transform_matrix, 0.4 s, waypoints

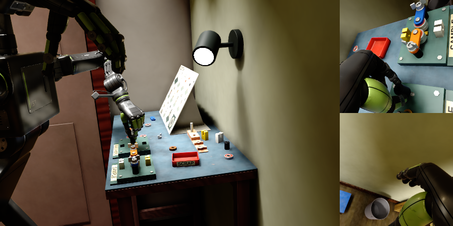R 442 -488 416, -1 0 -100, 100 0 -1, 96, tips 15 -12 123, 21 106 124, 4 106 125, -13 107 122, -28 104 102. L 367 142 79, 0 0 -100, -75 66 0, 7, tips 15 -31 125, 16 -62 126, 7 -44 67, -10 -41 60, -22 -40 54. Base. Camera 613 -960 459, -8 96 -26, 99 6 -8
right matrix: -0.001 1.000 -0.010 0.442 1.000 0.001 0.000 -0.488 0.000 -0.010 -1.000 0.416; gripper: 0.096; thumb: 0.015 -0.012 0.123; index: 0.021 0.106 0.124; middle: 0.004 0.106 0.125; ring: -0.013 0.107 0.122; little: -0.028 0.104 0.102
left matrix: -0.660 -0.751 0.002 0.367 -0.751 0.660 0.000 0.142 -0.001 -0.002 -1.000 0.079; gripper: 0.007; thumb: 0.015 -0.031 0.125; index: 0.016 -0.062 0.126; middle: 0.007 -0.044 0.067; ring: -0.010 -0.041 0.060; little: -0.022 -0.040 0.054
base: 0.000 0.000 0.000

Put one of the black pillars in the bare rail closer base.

right matrix: 0.000 1.000 -0.003 0.442 1.000 0.000 0.000 -0.488 0.000 -0.003 -1.000 0.416
left matrix: -0.671 -0.742 0.002 0.366 -0.742 0.671 -0.004 0.142 0.001 -0.004 -1.000 0.069; gripper: 0.000; thumb: 0.015 -0.037 0.123; index: 0.016 -0.055 0.124; little: -0.021 -0.040 0.054
base: 0.000 -0.001 0.000
